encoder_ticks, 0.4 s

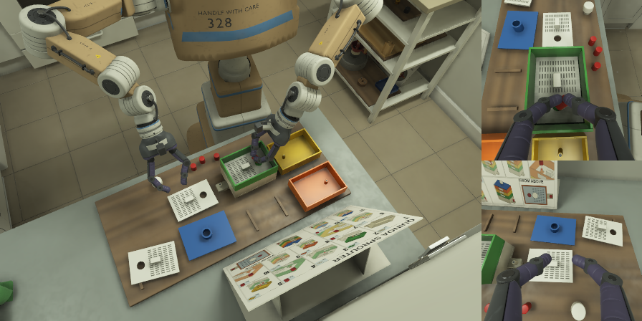R joints 118 52 -123 113 -45 -19 -136, 519 -304 143, 63 13 -77, 20 -98 0, 30, tips 0 -24 146, 0 23 146. L joints 109 -3 -128 71 -22 27 -165, 476 -63 104, 8 -52 -85, -98 -20 3, 0, tips 0 10 145, 0 -7 146. Torso joints 508. Base. Camera 960 -238 988, -47 13 -87, 27 96 -1
3388,2639,648,3331,1535,1837,502,30,0,-24,146,0,23,146,3285,2010,593,2851,1801,2351,176,0,0,10,145,0,-7,146,508,0,0,2048

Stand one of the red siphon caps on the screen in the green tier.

3389,2635,649,3330,1532,1838,506,31,0,-23,146,0,23,147,3271,2007,583,2845,1801,2344,170,0,0,3,143,0,4,141,507,0,0,2048
